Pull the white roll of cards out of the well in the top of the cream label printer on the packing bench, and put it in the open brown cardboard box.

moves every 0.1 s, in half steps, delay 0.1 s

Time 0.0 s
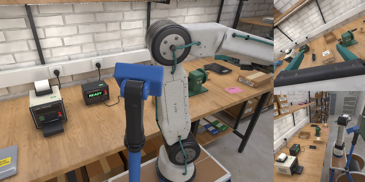C531 R598572440451529582587525543110

hold
R494504508499498498500
R485512522495492493500
R472522540493486487500
R461532557491480482500
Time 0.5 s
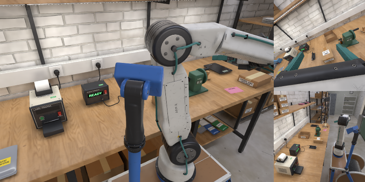C531 R595574443449533579586523546110

R451536566492478477500
R450536569495476474500
R447534566497476473500
R445530566499476473500
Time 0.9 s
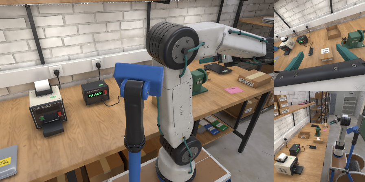C531 R585582458443546568579511560110

R441526561501476472500
R441526559503478473500
R437524555505478473500
R435522551507476472500
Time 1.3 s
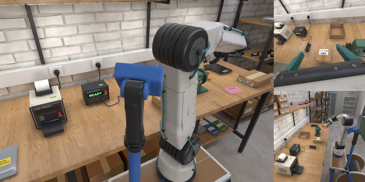C531 R572588471442558558568495573110

R433520545508476474500
R432518541508478476500
R428514536510478475500
R427514533510476475500
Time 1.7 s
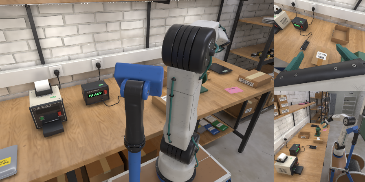C531 R557592481445566551551479583110

R425512529510476475500
R426512524510476475500
R425510521511474477500
R422510519511474477500
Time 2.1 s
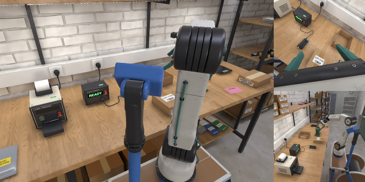C531 R540595487449573546529464589110

R421510516513474476500
R421508511513474478500
R422508509512474479500
R421506505512474479500
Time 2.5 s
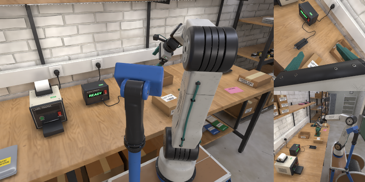C531 R523597491453577543504453588110

R418506504512474479500
R420506503512474479500
R420504501512474481500
R418504497512474481500
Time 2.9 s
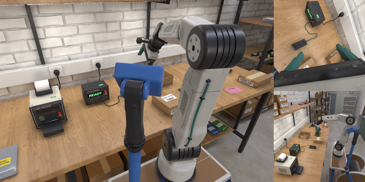C531 R505599492459581541478447582110

R418506497512472481500
R418504495512472481500
R417502494512472481500
R416502492512472481500
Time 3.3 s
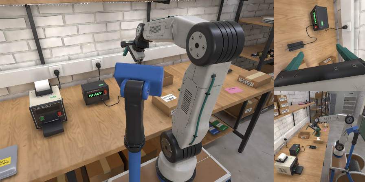C531 R487600491463584541454446570110

R416502492511472483500
R414504490511472483500
R413502489513472483500
R411502489513472483500
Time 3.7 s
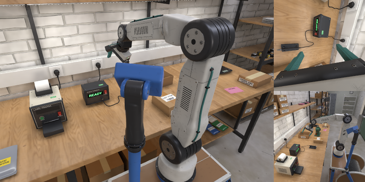C531 R468601489467585541433448553110

R412502487510470481500
R410502486510470481500
R408502486513472483500
R406502487514472485500
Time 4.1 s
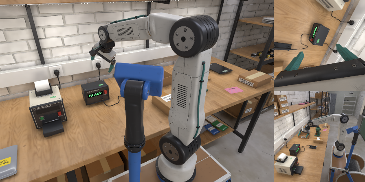C531 R448601486470586541416456532110

R405502483514470485500
R404502481511472483500
R402504480511472483500
R400504481511470483500
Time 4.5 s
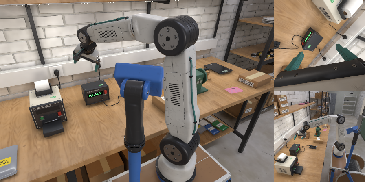C531 R427602482472586543406466508110

R398506477511470483500
R396508478511472483500
R398508475511472483500
R398510475511474483500
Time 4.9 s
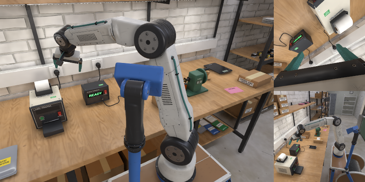C531 R404603478474586545403479485110

R398512475509474484500
R396518478507474485500
R402522482508476487500
R410530486507478489500
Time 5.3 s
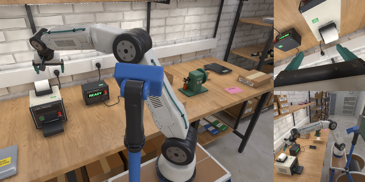C531 R381606472477586545407493465110

R432530493506484492500
R456530503504488494500
R479520506
hold
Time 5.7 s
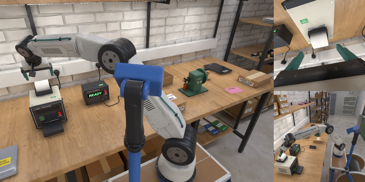C531 R368613472477586546411500454110

R500500500
hold
hold
R499506503
R495516510500498500500
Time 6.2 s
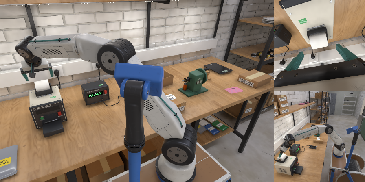C531 R368613472476586546411500454110

R492530518
R487544524
R483552529
R483552529500500500460
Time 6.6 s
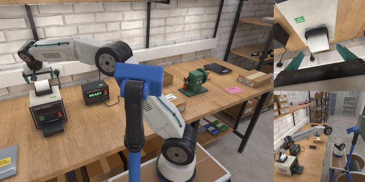C531 R365621476476586546412500453110

R487542524501500502460
R493530515501500502460
R496516508500500500460
R497506503500500500460
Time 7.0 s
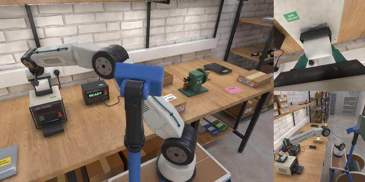C531 R363630481476586546412500453070

R500500500500500500460
R500500500500500500490
R500500500500500500490
R500500500500500500490
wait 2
R500488500
R500476500
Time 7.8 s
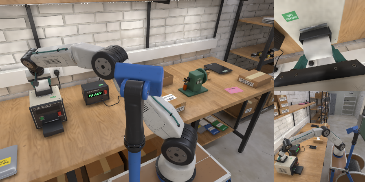C531 R363630481476586546411500453070

R500468500
R502464499
R502456499
R500452500
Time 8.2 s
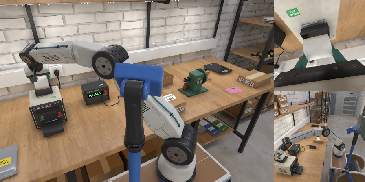C531 R363623481476586546411500453070

R500460500
R500470500
R500484500
hold
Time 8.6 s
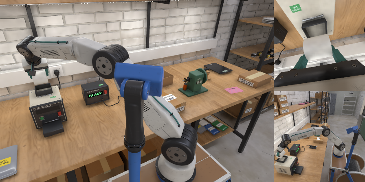C531 R363615481476586546411500453070

hold
R516496509
R535492521
R562484535
R578484546
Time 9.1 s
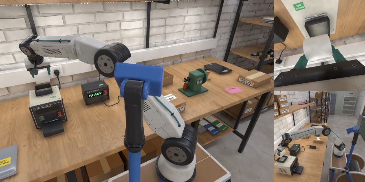C531 R367614483476586546411500453070

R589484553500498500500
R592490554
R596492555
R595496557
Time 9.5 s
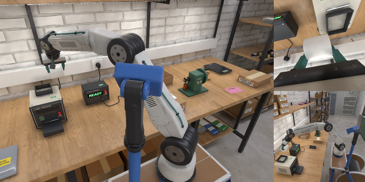C531 R385612494475586545412500453070

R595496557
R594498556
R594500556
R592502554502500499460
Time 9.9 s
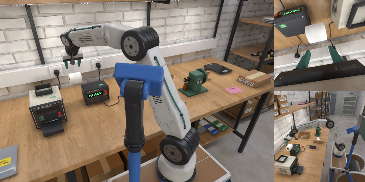C531 R406611507475586545412499452060

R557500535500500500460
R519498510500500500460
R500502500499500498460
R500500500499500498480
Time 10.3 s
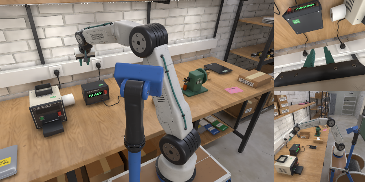C531 R419611514475585545412499452020

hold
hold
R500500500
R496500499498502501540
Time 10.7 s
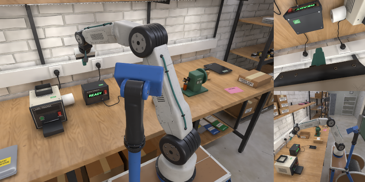C531 R419611514475586545412500452000

R484502497492512503540
R472504493486522503540
R469508492482526504540
R468510492480528505540
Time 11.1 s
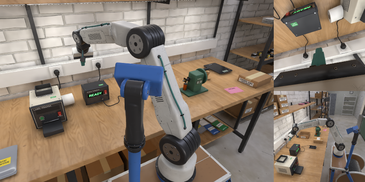C531 R416612514478588542408496460006

R469512492480528505540
R471516491480528505540
R476516492481530507535
R476518492481530507500
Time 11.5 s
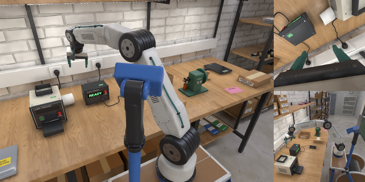C531 R409614512483593533402488482087

R478520493480528505500
R478522493480528505500
R480522492480528505500
R483522493480528505500
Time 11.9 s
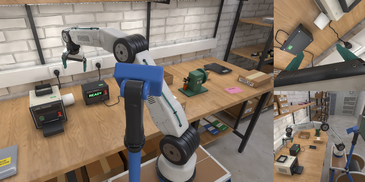C531 R404619510485596523402483507110

R485524493481528507500
R485524493481528507500
R485524495480530505500
R487526494480530505500
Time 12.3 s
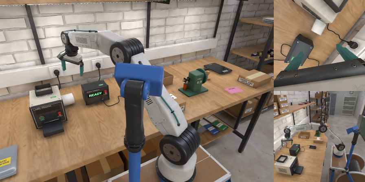C531 R400624508485598512406482530110

R488524491480528505500
R489524493480528505500
R487528494481528507500
R489528493481528507500
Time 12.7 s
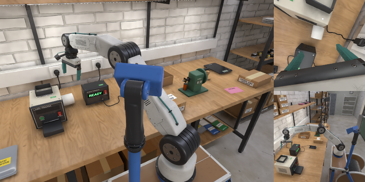C531 R397630507483599501417485553110

R489528493480528505500
R489532493480528505500
R489532493480530505500
R490534495481528507500
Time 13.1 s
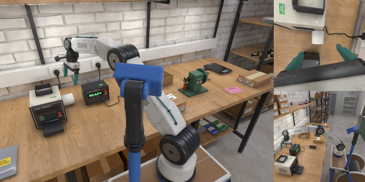C531 R395636506478597491431491572110

R490540495481526507500
R492538494485522505500
R494536496492512503500
R495530498
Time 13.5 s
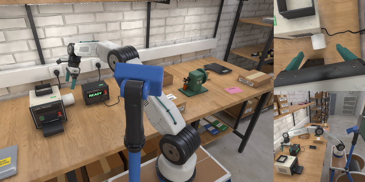C531 R393644504471594483447499585110

R497518499
hold
hold
hold
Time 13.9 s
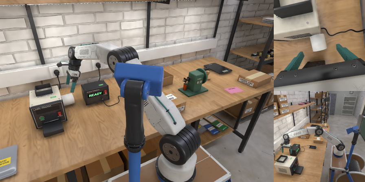C531 R392649504470594482448500586110

R498514494
R495530491
R489550487499498498500
R485564486
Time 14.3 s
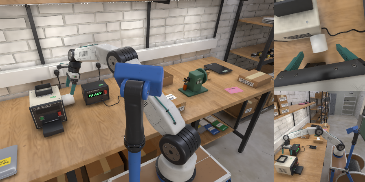C531 R391653503471594482448500585110

R482570485500498500500
R482566485500498500460
R485552488500500500460
R491532493500500500460
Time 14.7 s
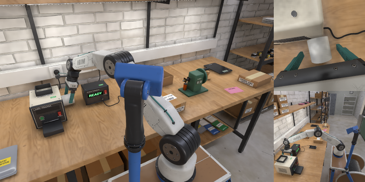C531 R387668500472594481447501585110

R495514498
R497504499500500500460
R500500500500500500460
R502500499500500500490
R502500499500500500490
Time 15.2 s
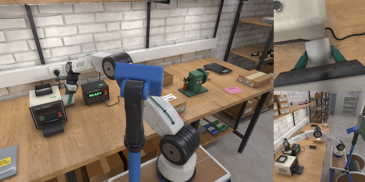C531 R386671499472594482447500585070

R500500500500500500460
R500500500500500500490
R500500500500500500490
R500500500500500500490
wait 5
R505482502
R510460505
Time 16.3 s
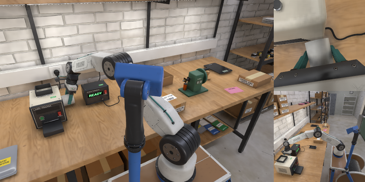C531 R386671499472594482447501585070

R516432509
R520412510
R524398513
R526398512
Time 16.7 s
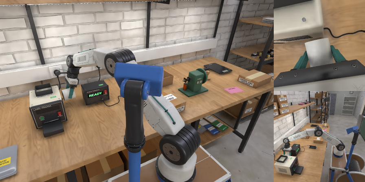C531 R390658501471594482447500585070

R526402512
R521408512
R516432509
R510456505
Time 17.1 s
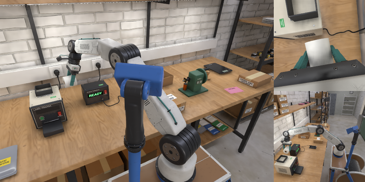C531 R395636503472594482447500585070

R505478502
R503492501
hold
hold
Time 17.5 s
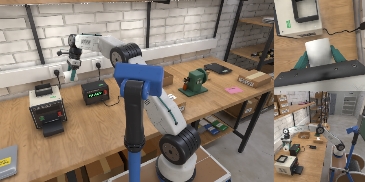C531 R396630504472594482447501585070

R516496509500502500500
R536492519500506500500
R561486533501512502500
R577486543502516499500
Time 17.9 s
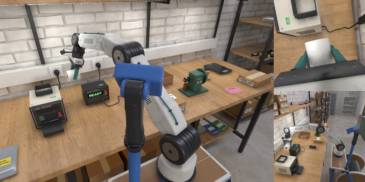C531 R402629507471594483449500586070

R590486551502520499500
R591490552502522499500
R596492555504524499500
R595496553504526499500
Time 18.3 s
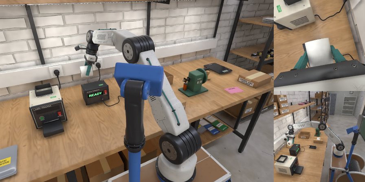C531 R421627518469594489464499593070

R595498553504528499500
R596500555504528499500
R596498555502528499500
R596498555502530499500
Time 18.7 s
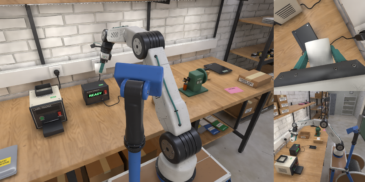C531 R443627530468595498484497599070

R596498555504530499500
R595500553504530499500
R596498555504532499500
R596500555504532499500
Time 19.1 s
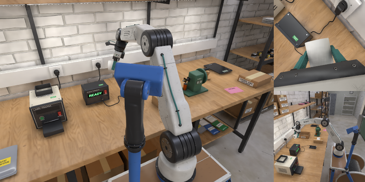C531 R464627542468595507507495600070

R598500554504532499500
R598498554504530499500
R596498555504530499500
R595500553502532499500
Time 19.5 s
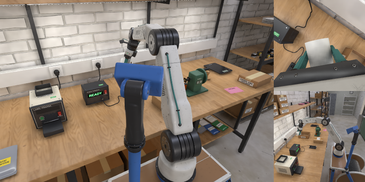C531 R485627555472594517531492595070

R597500552504532499500
R598498554504530499500
R598500554504528499500
R595506553504528499500
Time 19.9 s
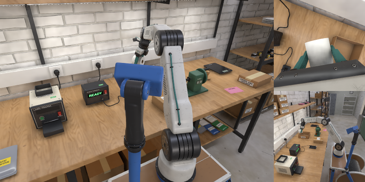C531 R507627567477594525552491585070

R595516551504528499500
R593530552502528499500
R585546546502526499500
R574564540504524499500
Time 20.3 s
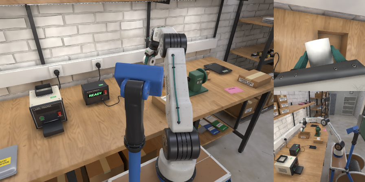C531 R528632578483594530569489572070

R558582532504524499500
R542592523504522499500
R524600515502516499500
R513598506502510499500
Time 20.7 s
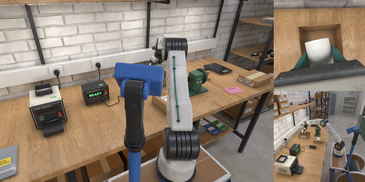C531 R540651585489593535580487559070

R504584501502506499500
R500560500
R499542498
R499528498
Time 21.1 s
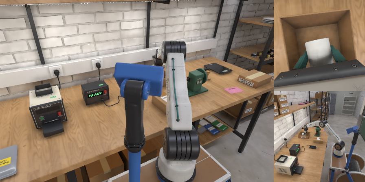C531 R541668585491593536582487555070

R500512500
hold
hold
R499502498500500500520
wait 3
